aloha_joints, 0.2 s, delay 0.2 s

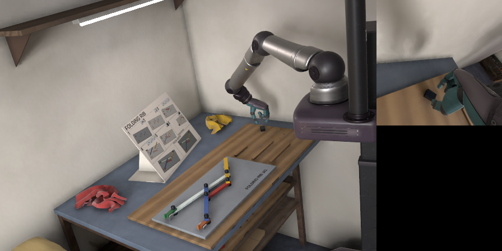R joints 36 82 6 49 141 -75 -42, 479 -399 823, 0 1 -100, -89 -46 0, 18, tips 15 24 124, 15 70 126, 6 44 74, -9 40 66, -21 39 60. Torso joints 797. Base. Camera -252 1378 1661, 50 -77 -38, -86 -47 -18
[0.626, 1.436, 0.108, 0.847, 2.456, -1.301, -0.729, 0.19, 0.015, 0.024, 0.124, 0.015, 0.070, 0.126, 0.006, 0.044, 0.074, -0.009, 0.040, 0.066, -0.021, 0.039, 0.060, 0.797, 0.000, 0.000, 0.000]

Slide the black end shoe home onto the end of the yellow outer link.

[0.630, 1.457, 0.109, 0.819, 2.460, -1.310, -0.729, 0.19, 0.015, 0.023, 0.125, 0.015, 0.070, 0.126, 0.006, 0.044, 0.073, -0.009, 0.040, 0.066, -0.021, 0.039, 0.060, 0.797, 0.000, 0.000, 0.000]
